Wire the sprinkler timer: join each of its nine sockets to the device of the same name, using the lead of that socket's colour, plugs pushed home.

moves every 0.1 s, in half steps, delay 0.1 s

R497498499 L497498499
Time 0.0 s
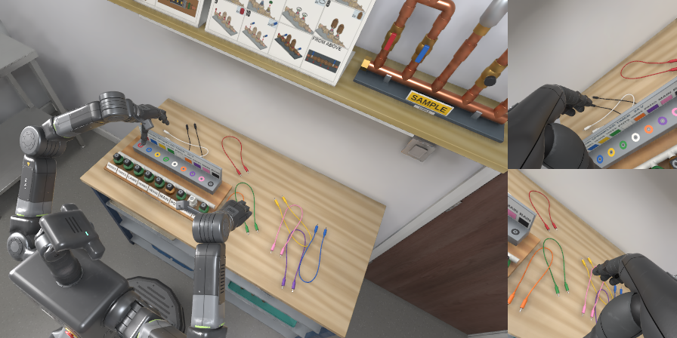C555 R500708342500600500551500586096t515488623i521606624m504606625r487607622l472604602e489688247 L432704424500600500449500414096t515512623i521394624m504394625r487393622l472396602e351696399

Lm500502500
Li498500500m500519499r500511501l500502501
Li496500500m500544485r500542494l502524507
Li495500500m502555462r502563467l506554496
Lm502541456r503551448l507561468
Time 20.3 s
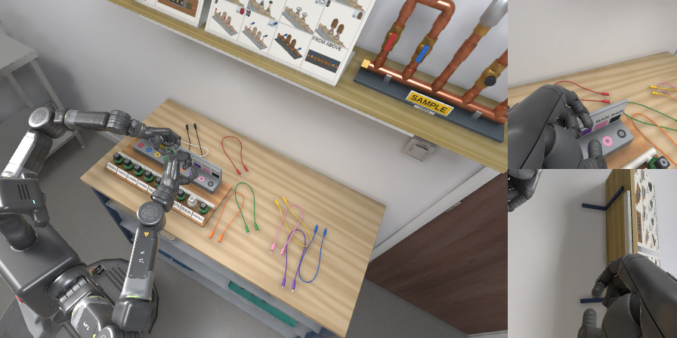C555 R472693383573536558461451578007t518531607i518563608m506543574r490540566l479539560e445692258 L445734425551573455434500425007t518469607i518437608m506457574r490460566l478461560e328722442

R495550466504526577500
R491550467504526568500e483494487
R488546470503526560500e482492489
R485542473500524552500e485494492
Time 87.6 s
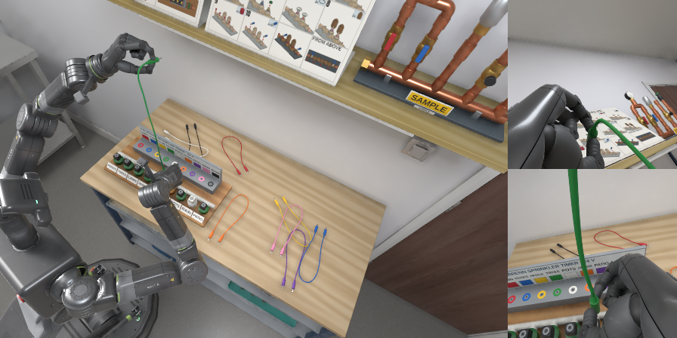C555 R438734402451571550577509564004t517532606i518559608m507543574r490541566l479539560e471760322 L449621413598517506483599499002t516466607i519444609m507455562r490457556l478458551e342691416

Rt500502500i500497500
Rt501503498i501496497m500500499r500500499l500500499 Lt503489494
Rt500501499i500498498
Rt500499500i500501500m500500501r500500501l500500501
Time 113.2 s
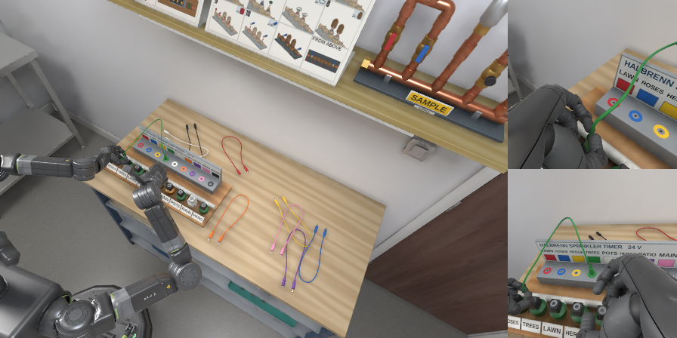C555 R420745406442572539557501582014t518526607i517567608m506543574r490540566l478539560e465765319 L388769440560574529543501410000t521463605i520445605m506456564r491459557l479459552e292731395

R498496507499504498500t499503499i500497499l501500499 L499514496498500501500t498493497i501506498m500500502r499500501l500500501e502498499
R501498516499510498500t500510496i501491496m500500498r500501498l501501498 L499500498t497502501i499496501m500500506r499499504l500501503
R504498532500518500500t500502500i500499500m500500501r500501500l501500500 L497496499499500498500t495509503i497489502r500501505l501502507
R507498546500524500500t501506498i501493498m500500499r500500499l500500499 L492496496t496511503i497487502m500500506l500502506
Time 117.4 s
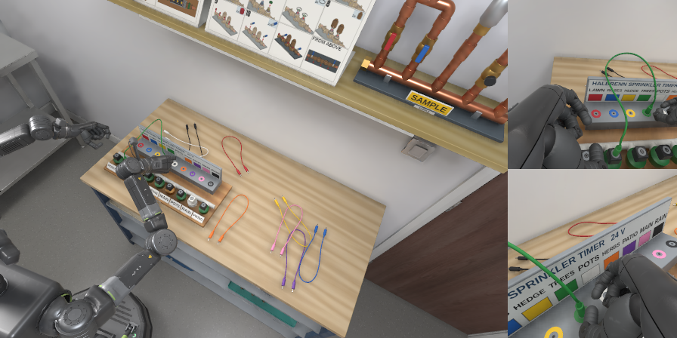C555 R428770442493574567599500510001t518535605i518559606m506544573r490540565l479539559e441766344 L372748442566572477467500405014t517473607i518432608m506457575r490460566l478461559e266733391

R500498513
R499500515
R497500516e489488510
R499498515
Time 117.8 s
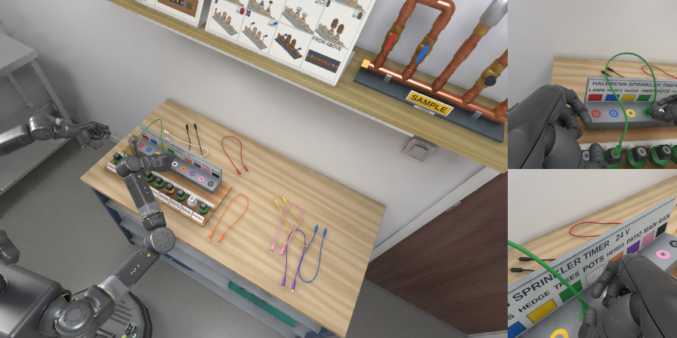C555 R428770445494574567600500510005t518533606i518561607m506543574r490540566l478539559e439765345 L372748442566572477467500405014t517473607i518432608m506457575r490460566l478461559e266733391

R499496511500500500500
hold
hold
hold
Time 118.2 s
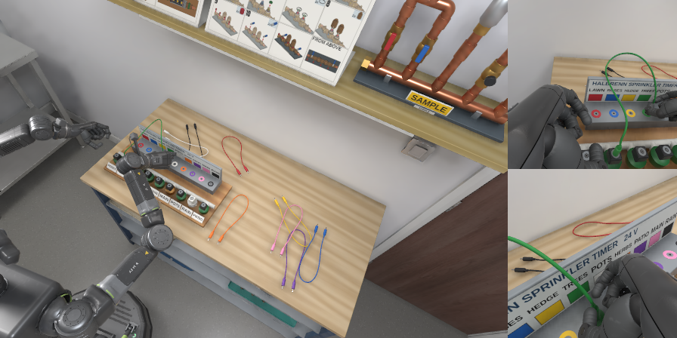C555 R428770448494574567600500510005t518533606i518561607m506543574r490540566l478539560e437763346 L372748442566572477467500405014t517473607i518432608m506457575r490460566l478461559e266733391

R503504497t500505500i500496501
R503508497501500502500
R501506497t500503500i500498500
Rt501506496i501494496m500500498r500500499l501500499
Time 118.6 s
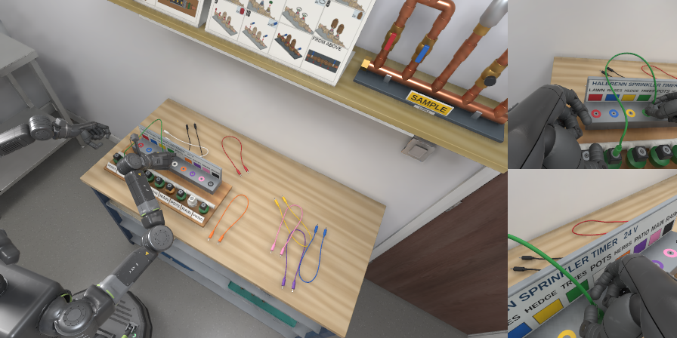C555 R428772448493574567600500510000t518536606i518558608m506543574r490540566l478539560e437764346 L372748442566572477467500405014t517473607i518432608m506457575r490460566l478461559e266733391

R501502497t502514491i503486491m500500497r500500497l501500497
R501506496t503521485i504481486m500500497
R501508496t503519488i504483489m500500497r500500497l501500497
R503512497t502518488m500500497r500500497l501500498
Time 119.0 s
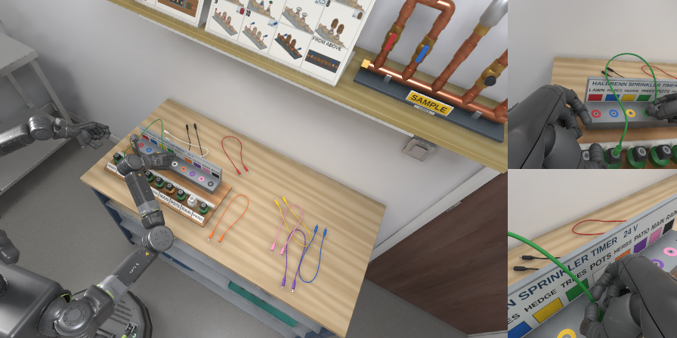C555 R428772448493574567600500510000t519538605i519557606m506543571r490540563l479539557e437765346 L372748442566572477467500405014t517473607i518432608m506457575r490460566l478461559e266733391

R504518499t501517489i503484491m500500497l500500498
R504526499t500515491i503486493m500500497r500500497l500500498
R503530497t499513492i502489495m500500497l500500498
R505536496t499512493i502490496m500500497r500501497l500501498
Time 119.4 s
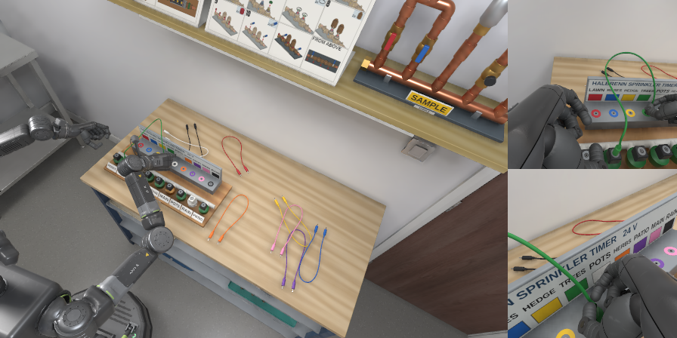C555 R428773447493573568600500510000t521538606i519556606m506543568r490540560l479539554e438765345 L372748442566572477467500405014t517473607i518432608m506457575r490460566l478461559e266734391

Rt497511494i501491497m500500497l500501498
R504530499i500492497m500500497
Rt496512493i500490496m500501498r500501499l500501499
Rt497513493l500501499
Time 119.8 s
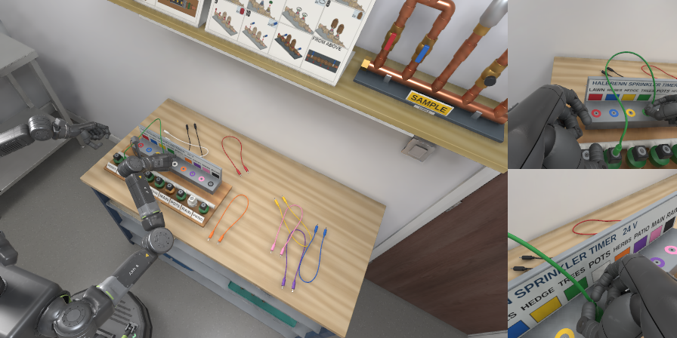C555 R428773448493573568599499510000t522537606i519555605m506544563r490541557l478541552e438766345 L372748442566572477467500405014t517473607i518432608m506457575r490460566l478461559e267734391

Rt497515492i502488495m500501499r499501499
R503522497t498513493i502491496m500501500 L496498501503500501500t500497500i500502500
R501506497498500501500t496504497i500499500m500499505r500500503l500500502 L487496504505500503500t501492497i501508497m500500498r500500499l500500499e487492494
R501498497500500500500t495493501i498508502m500501507r500499504l500499503 L467496509508500506500t500499500i500502500m500499500r500501500l501500500
R502496493t495489501i497512503m500499510r500499508l500498505 L447494513511500509500t501496498i501505498m500500499r500500499
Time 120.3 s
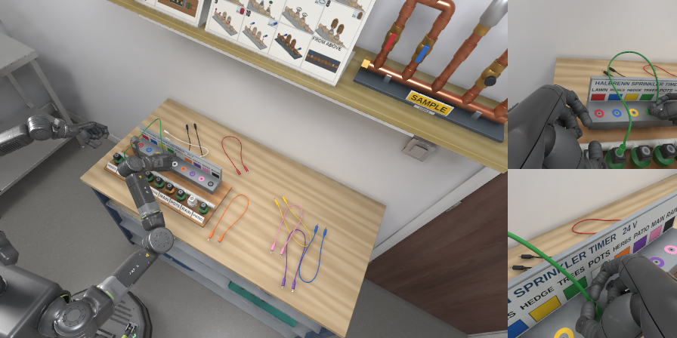C555 R428773447493573568599500510000t522537605i520556605m506544566r490541558l478541552e438766345 L370749443565573479467501405007t518469605i518437607m506457574r490460566l478461559e266733391

R504494486t495488502i498513503 L427494516515498512500t501487495i502513494m500500498r500499498l500500498
R501490479t495489502i498506501 L412492521518498515500t500500501i500500501m500500501r500499500l500500501
R503478472t498497500r500500502l501500502 L403492524518498517500m500500501r500500501l500500501
R503470465t500501500 L401494526519498519500e456496476
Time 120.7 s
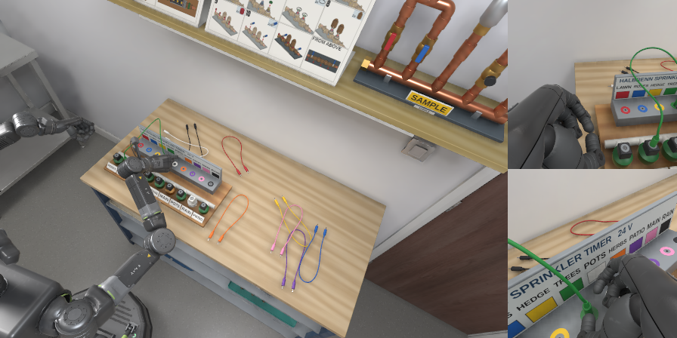C555 R428772445493573568599500510016t516524607i517568608m506543574r490541565l478539557e439766344 L354748448558580487468508406000t518464604i519442606m507457573r490459565l479461559e257733387

R505456465i500499500l501500502e522484491 L403496526517498520500e458494476
R506438466e520472496 L403496526515498520500e463498476
R505420471500498500500l500500501e513460500 L401496526515498520500e467500477
R501414479500496500500l500500501e506458504 L403496526515498520500
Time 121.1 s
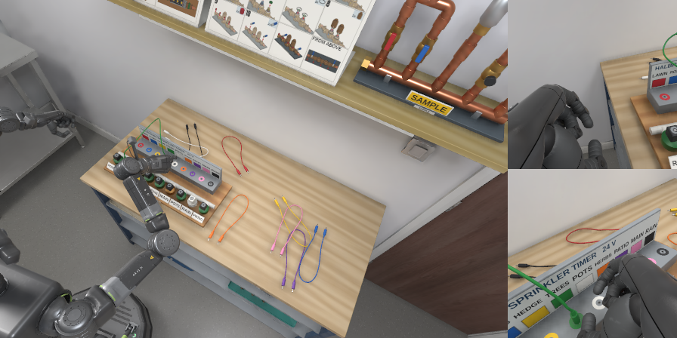C555 R429762438493573568599499510014t517526607i517567608m506543574r490540566l479539559e444763342 L333748455547588499468516407007t518469607i518437608m507457574r490460566l479461560e248733382

R501410485501490502500e504454505 L404494528515498520500
R496418487501482502500e505460503 L404496528514498523500
R484436484500476500500e509472497 L406496527512498523500
R469460477500470500500 L404496528512498523500
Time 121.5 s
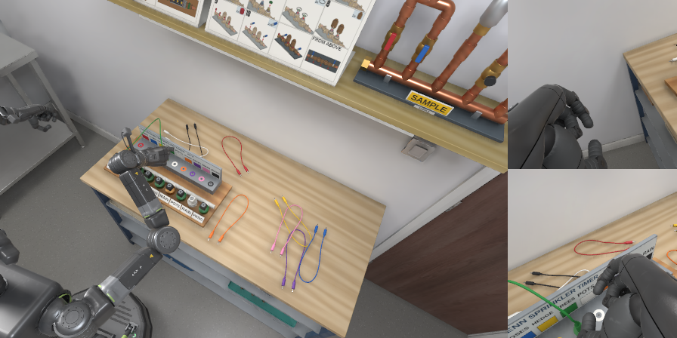C555 R428745435487573567598500519014t517526607i517567608m506543574r490540566l479539559e445755343 L312748462533594508466520408007t518469607i518437608m507457574r490460566l479461560e242733377

R451482468500464500500 L403496526509500522500
R439500461500462500500 L405494525509500522500
R432512455500462500500 L403494526508498525500
R430516454501464502500 L406494527508498525500
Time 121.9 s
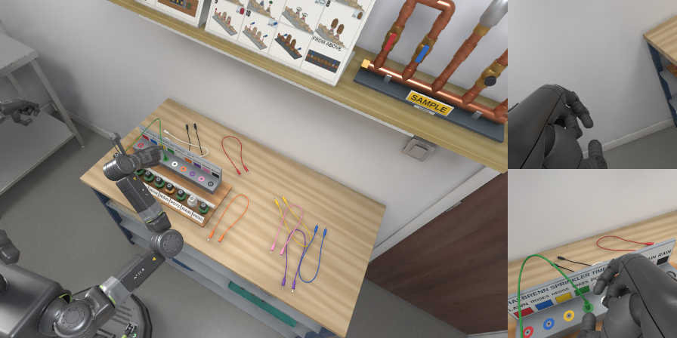C555 R416742429471573562590500543014t517526607i517567608m506543574r490540566l479539559e448755341 L291747468518597515463521409007t518469607i518437608m507457574r490460566l479461560e238733375

R430516454501464502500 L408496526508500523500e497492499
R431518456500464500500 L411500525505500522500e502490499
R428518454498462501500 L421506522504500520500
R428516454498462501500e502518493 L442516515503500516500
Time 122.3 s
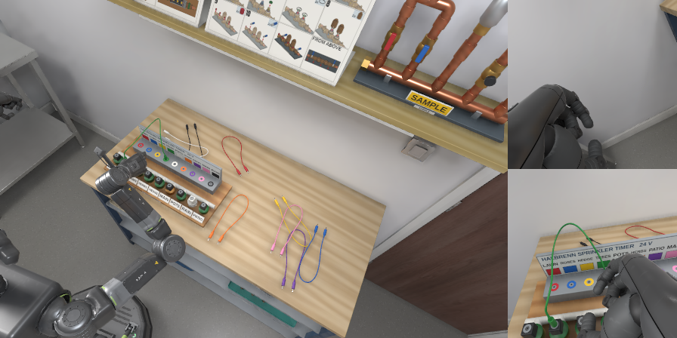C555 R401746419456573552576500565014t517526607i517567608m506543574r490540566l479539559e449761338 L271747474502598520461519410007t518469607i518437608m507457574r490460566l479461560e238732374

R428516454500462500500 L461524509502500512500
R430516454500464500500 L480528504
R433516457499466503500 L492528501
R441512463501468502500 L499520498
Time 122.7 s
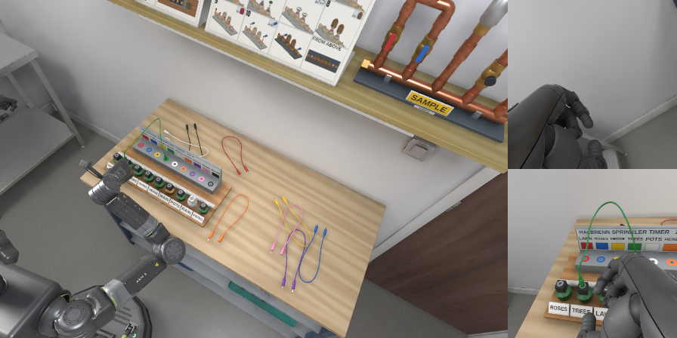C555 R385750410444573539557500582014t517526607i517567608m506543574r490540566l479539559e449765337 L263753477495598521459517410007t518469607i518437608m507457574r490460566l479461560e237733374

R454510469500474500500 L501510497
R469506477500484500500 L503502497
R482502485500490500500
hold
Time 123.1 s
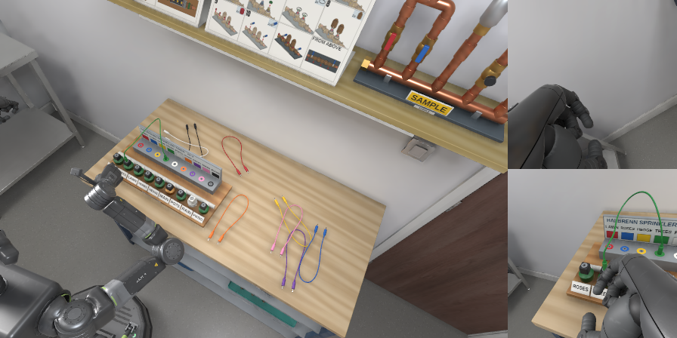C555 R376752404438573529543500590014t517526607i517567608m506543574r490540566l479539559e448768338 L263756477495598521459517410007t518469607i518437608m507457574r490460566l479461560e236735373

R499498498
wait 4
L503496497
L503494497
hold
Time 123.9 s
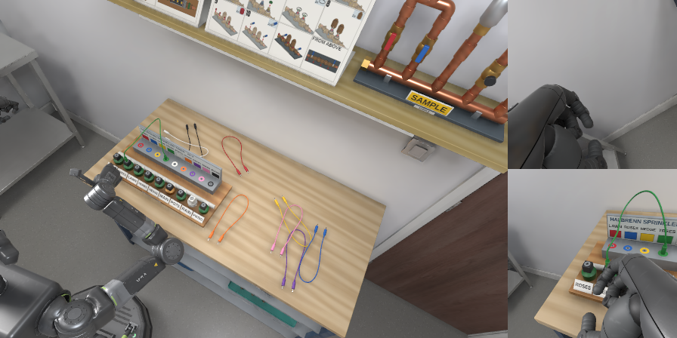C555 R375752404438573528542500591014t517526607i517567608m506543574r490540566l479539559e447769338 L263756477496598521459517410007t518469607i518437608m507457574r490460566l479461560e236735373

hold
hold
R501494496 L501492497
R501482496e493492498 L501480496502500499500e503500503
R501468496e485482494 L500464494e507492502
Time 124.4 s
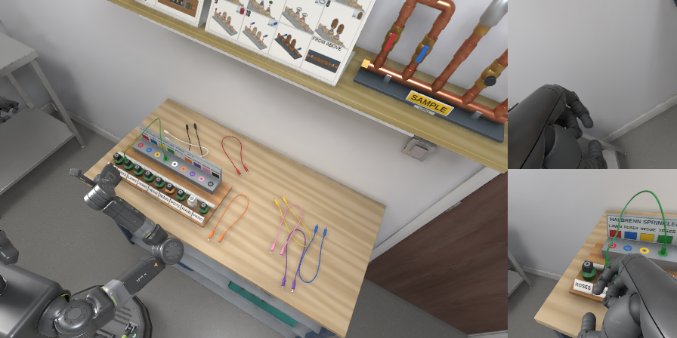C555 R375752404438573528542500591014t517526607i517567608m506543574r490540566l479539559e447769338 L263755477495598521459517410007t518469607i518437608m507457574r490460566l479461560e237735374

R500454494e482472489 L500452494e511478503
R500448494502500499500e480464490 L500446494e516470505
R501440497e479458492 L501440496e519466506
R502444499e480456492 L502444499e519464506
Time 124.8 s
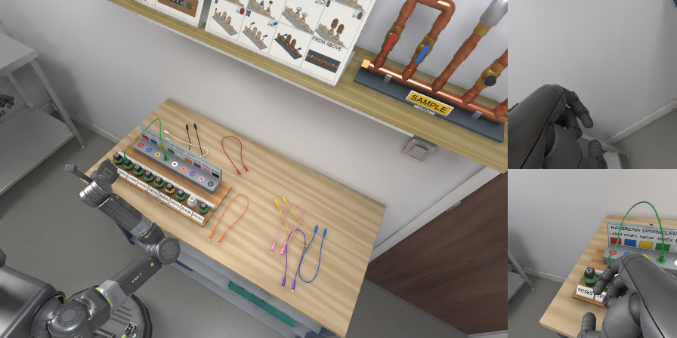C555 R375743403438573529542499591014t517526607i517567608m506543574r490540566l479539559e444763336 L263746476496598522459518411007t518469607i518437608m507457574r490460566l479461560e238731374

R502452499e486458490 L502450499e516462503
R501460497e489462487 L502456499e513464500
R501460497e488464489 L501458497e513464500
R501456497e487462492 L503456497e513464500
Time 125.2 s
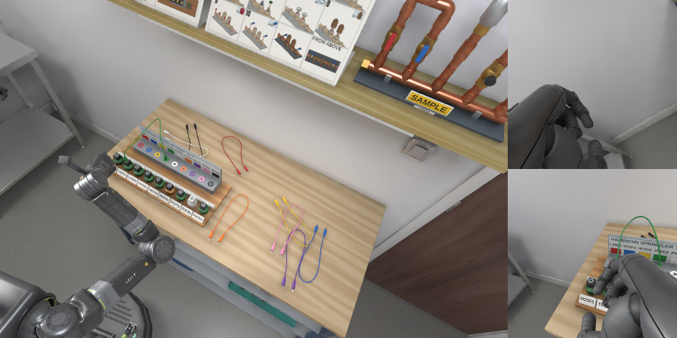C555 R375733403438573529542499591014t517526607i517567608m506543574r490540566l479539559e441754334 L263736476496598521459518410007t518469607i518437608m507457574r490460566l479461560e242723375

R501458497e489464491 L501458497e513464500
R501460497e489464491 L504460499e513464502
R504460499e489464491 L502458499e513464502
R504456499e487462494 L504456499e516464503
